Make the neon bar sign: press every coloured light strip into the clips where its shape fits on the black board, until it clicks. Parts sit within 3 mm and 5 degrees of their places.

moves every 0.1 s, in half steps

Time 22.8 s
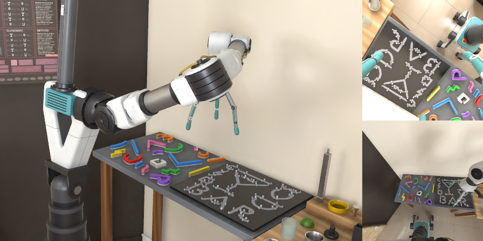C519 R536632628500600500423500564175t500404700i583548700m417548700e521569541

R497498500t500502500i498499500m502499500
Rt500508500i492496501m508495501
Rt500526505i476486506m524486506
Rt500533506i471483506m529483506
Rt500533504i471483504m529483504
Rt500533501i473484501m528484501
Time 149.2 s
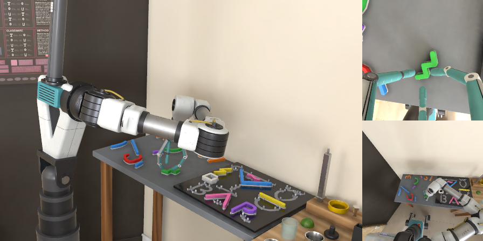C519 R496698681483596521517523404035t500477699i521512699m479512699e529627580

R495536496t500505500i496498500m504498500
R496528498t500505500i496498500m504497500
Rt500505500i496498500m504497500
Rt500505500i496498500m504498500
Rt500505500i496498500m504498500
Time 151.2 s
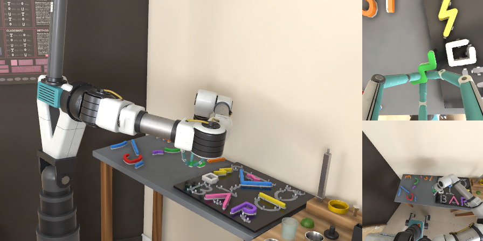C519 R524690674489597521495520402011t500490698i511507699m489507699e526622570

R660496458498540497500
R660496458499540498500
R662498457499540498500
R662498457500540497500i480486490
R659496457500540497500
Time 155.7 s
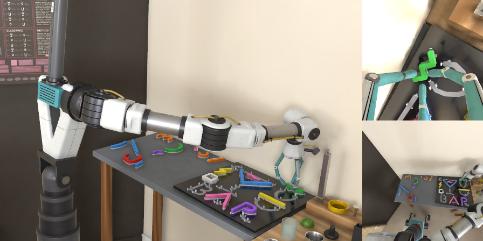C519 R617696650508597521427521435031t500477699i519511699m482510699e532624590

R505480494503488490500t500497500
R511488492504480482500i502501500
R517494490505476476500i501501500
R519496492505476476500
R518498497505480479500
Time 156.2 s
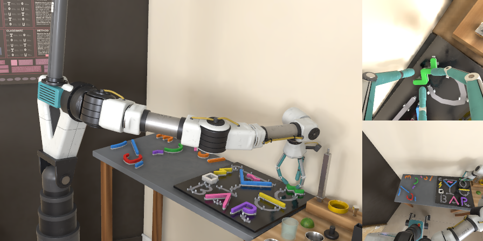C519 R620694648516595526439530427039t500474699i523513699m477513700e530624584

R512504499
R504510499503494493500
R498518501e501506509
R496526501
R496532501
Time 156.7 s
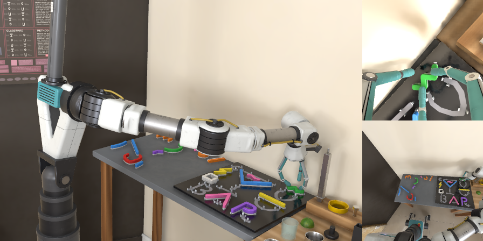C519 R622696648520594528445535424038t500474699i523512699m478512699e530625582

R498538501
R500538503m499504501
Ri500504502m499505502
Ri500505503m499506503
Ri500506504m499507504
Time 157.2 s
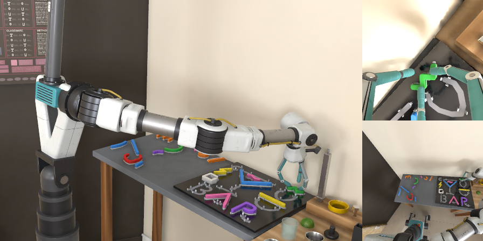C519 R622697648521594528445535424037t500474699i523510697m478509697e530625583

hold
Ri500507504m499508504
R501528504i500505502m499505502
R499520506t500507498i492499499m508499499
R490502510497494500500t500516495i481492495m519492495
R475480520496488498500t500524492i470486490m530486490
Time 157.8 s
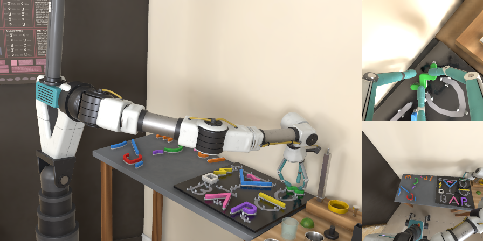C519 R622697648520594528446534423023t500482697i516507696m484506696e530625583

R448460538494474492500t500493503i506506504m494507504
R407450562489456485500i509512505
R383464580484444482500i515511505
R374484596482436481500i505503501
R376494605480432482500m499500500
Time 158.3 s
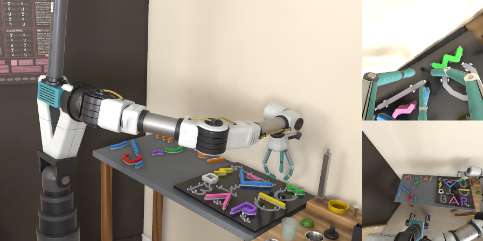C519 R606692661521594526474531408037t500475700i522513700m478513700e529622577

R378496608480432482500
R379496610480432482500
R381496608480432482500e512496548
R381498608480430482500
R383498607480430482500
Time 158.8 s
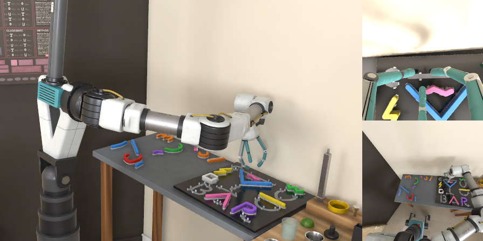C519 R582691683522595522525517405037t500475700i522513700m478512700e531621585

R381498608479432485500
R381496608479432485500
R381496608479432485500
R381498608479432485500
R384498609479432485500e499492612
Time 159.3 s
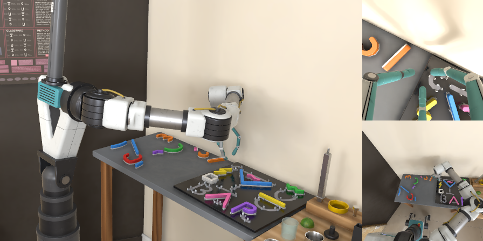C519 R558692706522596519568498427037t500475700i522513700m478512700e533621604

R382498610479430485500e493490616
R383498607479430488500e486488621
R384496609479432488500
R385498611479432488500
R386498612479432488500
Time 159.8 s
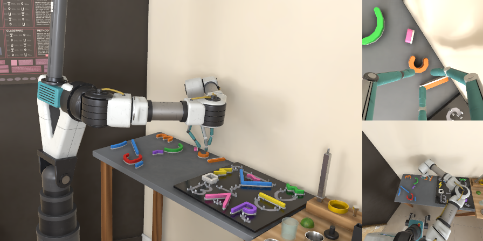C519 R534692729523596515594482470037t500475700i522513700m478512700e530618630

R387498614479430488500
R390496617479430488500
R394496619480430490500
R397498624480432490500
R404500626480432490500
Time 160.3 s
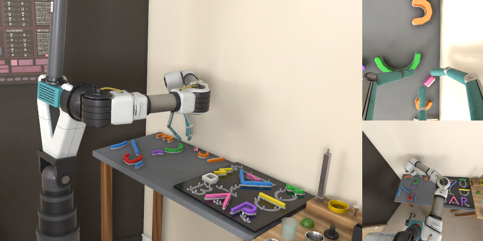C519 R513692754523597511594474522037t500475700i522513700m478512700e518616659

R410504632480432490500
R426512626481438491500
R441522609485448493500
R460528581489462495500
R476526549495476496500
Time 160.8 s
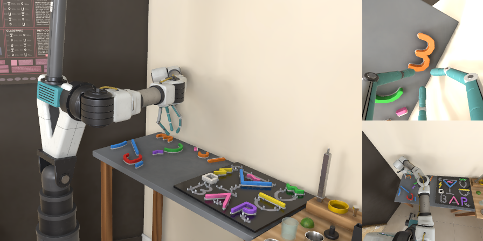C519 R498695778524597508575476561037t500475700i522513700m478512700e494617684

R490518524
R496508508
hold
hold
hold
hold
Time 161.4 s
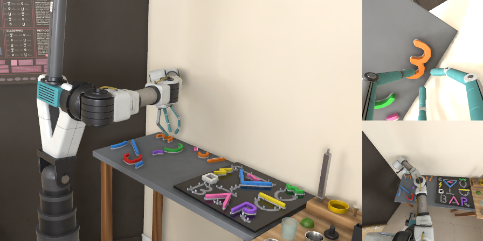C519 R497697781525597509572476565037t500475700i522513700m478512700e491618686

hold
R499500498
hold
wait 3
R499514498t500506500i495497500m505498500
R499530498
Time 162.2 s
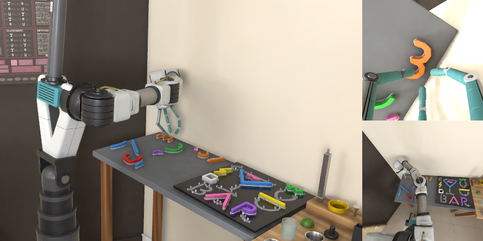C519 R498698781524597509572476565035t500476700i521512700m479512700e491619686

R499534498t500506500i495497500m505497500
R497524500500498500500t500506500i495497500m504497500
R497512500t500506500i495497500m504497500
Rt500506500i495497500m505497500
Rt500506500i495497500m505498500
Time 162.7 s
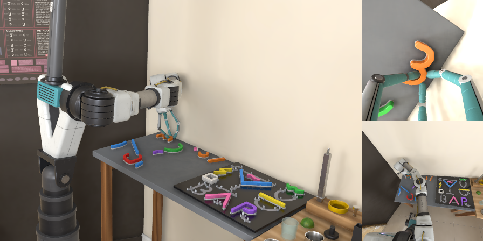C519 R498703781524597509571476566016t500487700i513508700m487508700e491622686

Rt500501500i499499500m505497500
Rt500505497i494496497m506496497
Rt500512495i485490493m514491493
Rt500519493i478486490m520487490
R497496500t500519493i478486490m520487490
